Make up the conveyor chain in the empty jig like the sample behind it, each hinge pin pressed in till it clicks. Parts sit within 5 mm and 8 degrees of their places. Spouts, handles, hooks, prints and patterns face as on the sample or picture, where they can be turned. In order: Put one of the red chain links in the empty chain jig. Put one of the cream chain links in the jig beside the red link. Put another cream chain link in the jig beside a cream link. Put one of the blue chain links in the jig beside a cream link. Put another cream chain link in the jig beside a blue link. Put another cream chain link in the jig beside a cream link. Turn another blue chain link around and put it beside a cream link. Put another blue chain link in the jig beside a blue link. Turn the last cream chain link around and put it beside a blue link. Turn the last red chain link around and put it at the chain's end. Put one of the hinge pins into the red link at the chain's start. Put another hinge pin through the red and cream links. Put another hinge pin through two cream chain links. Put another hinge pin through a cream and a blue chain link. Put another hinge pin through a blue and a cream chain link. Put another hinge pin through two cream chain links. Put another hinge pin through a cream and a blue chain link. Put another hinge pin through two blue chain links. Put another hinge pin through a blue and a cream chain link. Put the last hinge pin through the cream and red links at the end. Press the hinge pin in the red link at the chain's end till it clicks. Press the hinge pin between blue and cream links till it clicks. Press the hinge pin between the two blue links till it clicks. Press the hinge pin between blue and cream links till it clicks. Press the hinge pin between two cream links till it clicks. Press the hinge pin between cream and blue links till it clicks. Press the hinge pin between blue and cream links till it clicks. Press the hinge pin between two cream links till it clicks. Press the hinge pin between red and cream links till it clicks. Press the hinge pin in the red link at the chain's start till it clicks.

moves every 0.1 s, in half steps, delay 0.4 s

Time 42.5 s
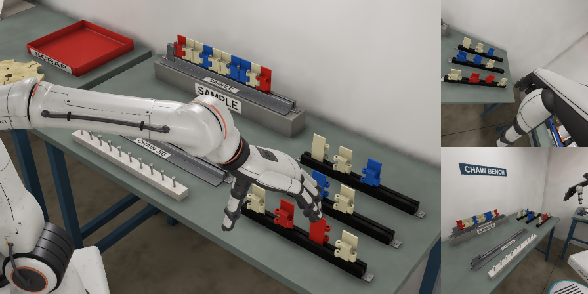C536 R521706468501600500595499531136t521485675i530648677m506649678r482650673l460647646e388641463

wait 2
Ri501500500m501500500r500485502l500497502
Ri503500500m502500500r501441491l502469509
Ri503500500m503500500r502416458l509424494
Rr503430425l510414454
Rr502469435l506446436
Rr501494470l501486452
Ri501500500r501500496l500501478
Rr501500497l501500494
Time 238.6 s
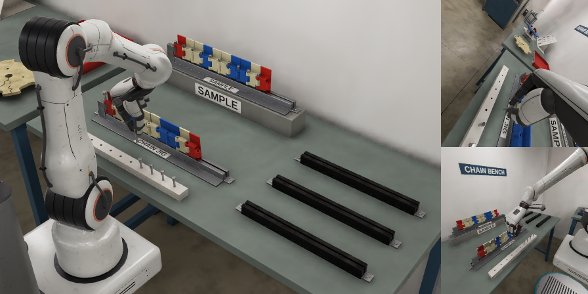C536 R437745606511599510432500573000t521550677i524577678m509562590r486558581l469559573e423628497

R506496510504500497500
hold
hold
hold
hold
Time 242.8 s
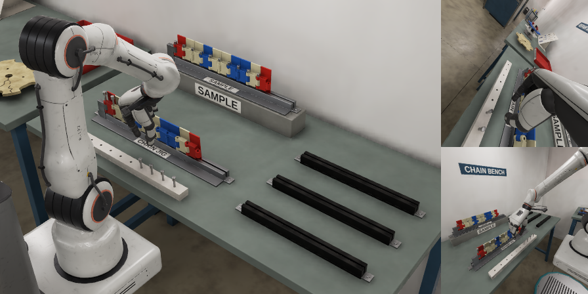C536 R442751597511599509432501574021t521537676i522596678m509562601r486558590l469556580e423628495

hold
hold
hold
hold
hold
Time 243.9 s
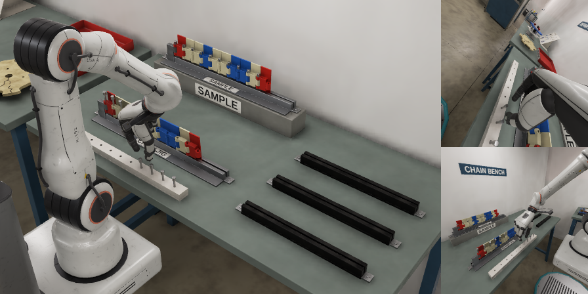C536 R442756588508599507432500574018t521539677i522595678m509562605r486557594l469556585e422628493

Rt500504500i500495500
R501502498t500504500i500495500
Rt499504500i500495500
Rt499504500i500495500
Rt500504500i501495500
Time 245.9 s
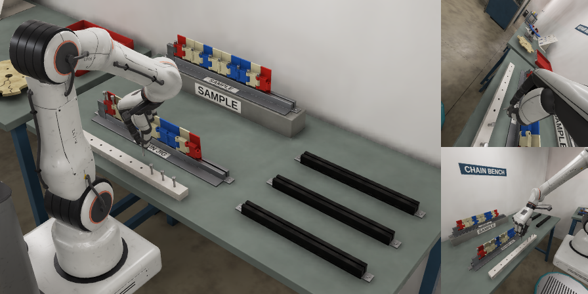C536 R443748593509599509432500573000t521552677i523580678m509562595r486557585l470558576e421628491

R516488543
R511492526
R505496512m500500499r500502499
hold
R499498497503500499500
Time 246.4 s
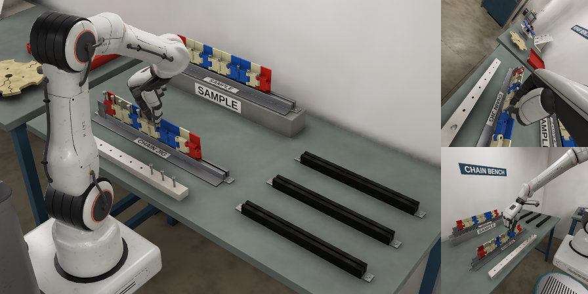C536 R449742613513598513432500573000t521552677i523579678m509563590r486559580l469559573e426628502

hold
hold
hold
hold
R499500497501500498500
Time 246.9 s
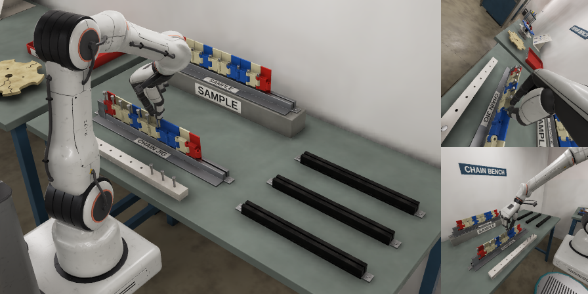C536 R450741615513598514432499573000t521552677i523579678m509564589r486561579l469559572e427629504

R499502497504500497500
R498504499504500497500
R499506502
R499506502
R501506503
R501506503
R500508500
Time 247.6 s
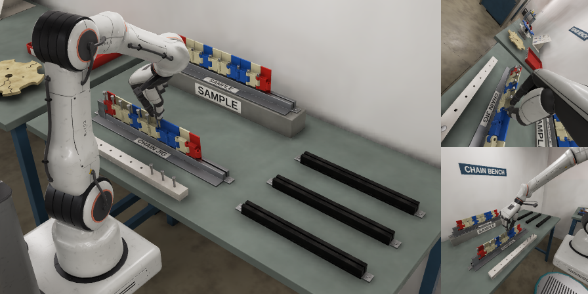C536 R450742615515598516432499573000t521552677i523579678m509564589r486561579l469559572e427628504

R502508496499500502500
R504508497496500503500
R504506500496500503500
R502508501
R502508501499500502500
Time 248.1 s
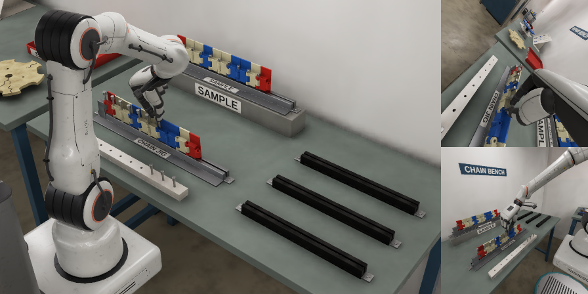C536 R450744617515598516432499573000t521552677i523579678m509564589r486561579l469559572e428629505

R501508498499500502500
hold
hold
R501500498
hold
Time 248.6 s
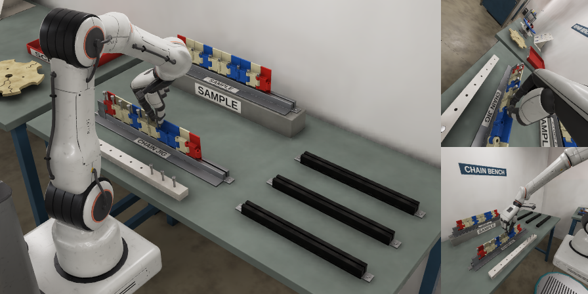C536 R450746617513598513432499573000t521552677i523579678m509564589r486561579l469559572e429629508

Rt501504499i501496499
R501502498t500501500i500499500
Rt500499500i500501500
Rt500498500i500501500
Rt500498500i500502500
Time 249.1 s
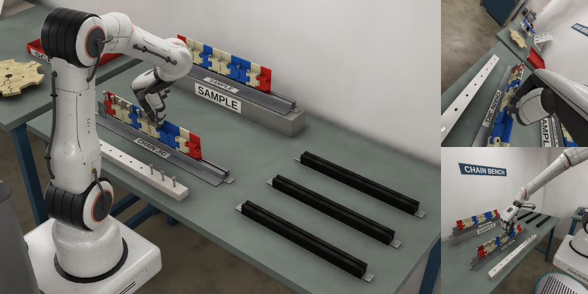C536 R450747617513598513432499573000t521552677i523579678m509564589r486561579l469559572e429629509

R499492497t500497500i499503500
R500484491499500502500t500493500i498509499m500498504r500498503l501498503
R502480476t501489500i499513500m500496506r500499505l500499505
R501486455497502501500t501490500i499512500m500499510r500495507l501496506
R500498432496500503500m500500506r500498508l501498507
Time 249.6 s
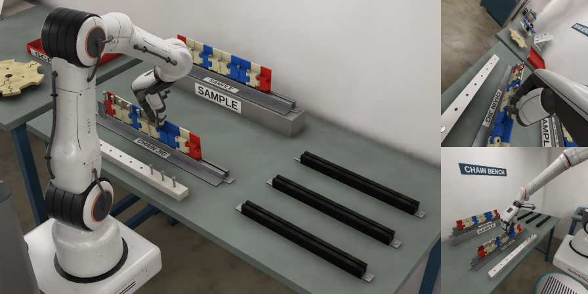C536 R450747617513598513432499573002t521550677i523581679m509564589r486561579l469559572e430630509

R503514415495500504500m500500504r500500506l501500505
R504530404495500504500m499500503r500501505l500501504
R503538406494500503500m499500503r500500503l501500503
R500538416494500503500m500500503r500500503
R500532432494500503500m500500503r500499502
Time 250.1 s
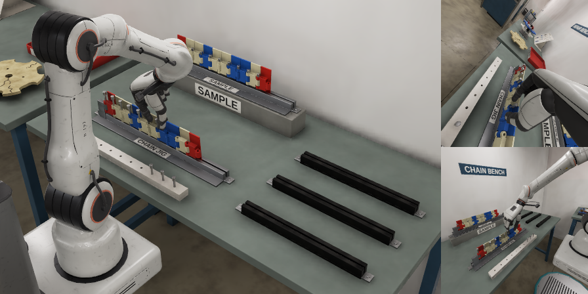C536 R450745608512599511432499573019t521538677i521596678m509561599r486557587l469555579e427628502

R501522453m500501503l500500501
R502512471
R500506487m500501502
R502502496497500501500
hold
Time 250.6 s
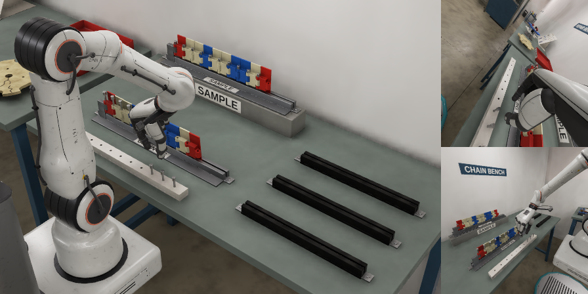C536 R451753585508599509432499573020t521537677i521596678m509560603r486558593l470556584e422628493

hold
hold
hold
hold
R496504495t500505500i500494500
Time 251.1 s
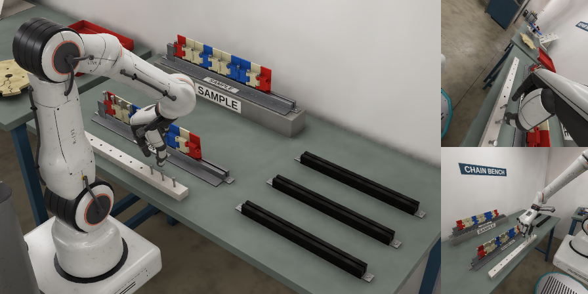C536 R451755581507599507432500574021t521537677i521596678m509561605r486557594l470556585e422628493

R491510491i500493500
R492516489t500505500i500493500
R493522492t500505500i501493500
R496520495t500504500i501493500
R499514497t500505500i501493500
R501506498t500505500i501493500
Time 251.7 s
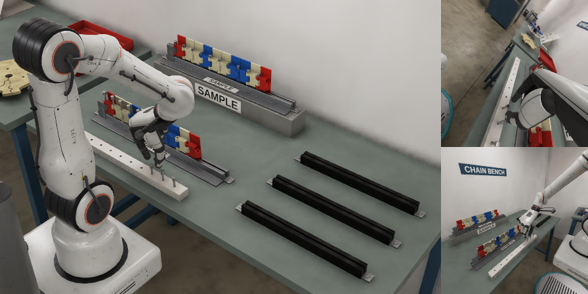C536 R450757580508599507432500573014t522541677i522591679m509561605r486557594l470556585e421628493

R501502498t499505500i500493500
Rt499505500i500493500
Rt500502500i500497499
Rt501504499i501494498m500500499r500500499l501500499
Rt501508497i502490496m500500496r500500496l501500496
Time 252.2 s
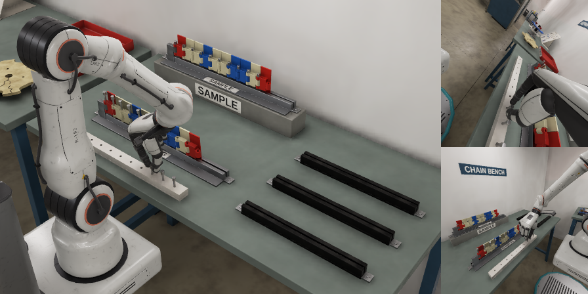C536 R449761580507599507432500574002t522548677i523581679m509562605r486557594l470556585e423628494

Rt501509497i501492497m500499495
Ri501494497m500500495r500500496l501501496
R502494496i501494497m500500495r500500496l501501496
R502488496i501494497m500500496r500500496
R504476497i501494497m500500496r500501496l500501497
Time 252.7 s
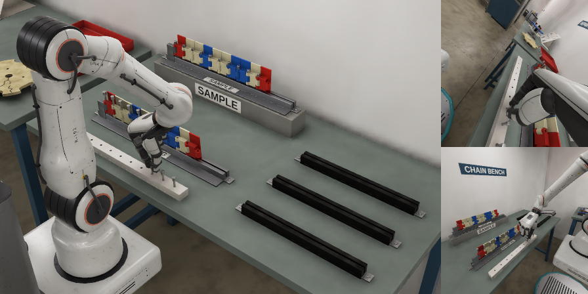C536 R449761580507599507432500574000t521549677i523576679m509562603r486557591l470556582e423628494

R504464500i501495497m500500496r500501496l500501497
R504456509501500498500i501496498m500500496r499501496l500501497
R507454522t502510497m500500496r499501496l500501497
R512458541501500498500
R519462558504500497500i501491497m500501497r500502498l500501498
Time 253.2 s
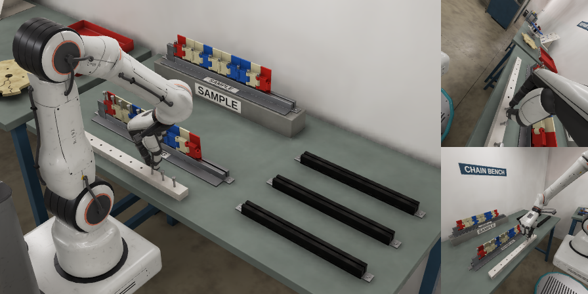C536 R449757580507599507432500574000t521548677i523575679m509561595r487557585l470557577e421628493

R524466574506500497500
R526470582507500495500m500502498r500502499l500501499
R524478579507500495500
R520482565507500495500r499502499
R515488544506500497500
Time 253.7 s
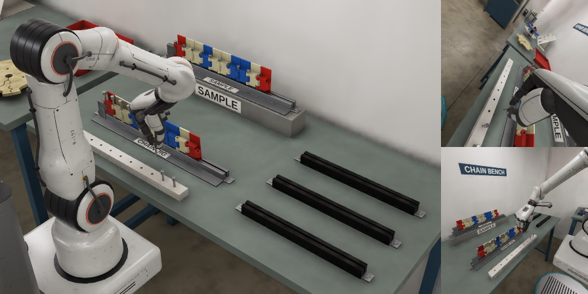C536 R452746590510599509432500574000t521551676i523578679m509562590r486559580l469559573e421628492

R509492525
R505496512
R501498503503500499500
hold
hold
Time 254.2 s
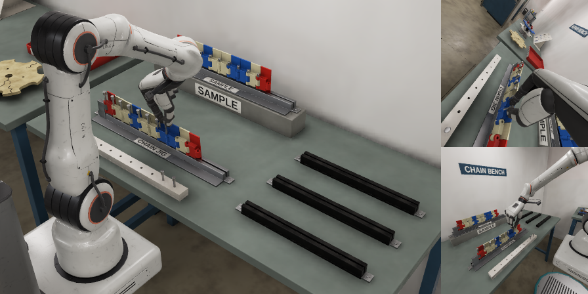C536 R458741608513598513432499573000t521551676i523578679m509564589r485561579l469560572e427628501

hold
hold
hold
R498500499500500496500
R494502499499500493500
R490504501499500493500
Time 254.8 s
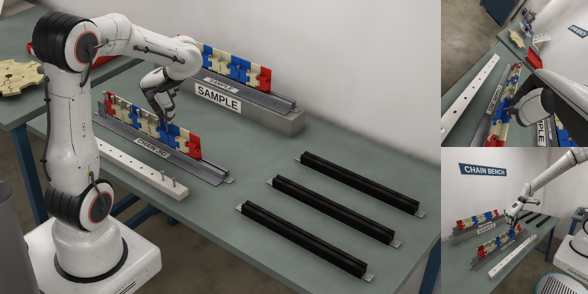C536 R458741609513598514432499573000t521551676i523578679m509564589r485561579l469560572e427628502

R496504503
R501504503501500498500
R501506503
R499508502
R500508500
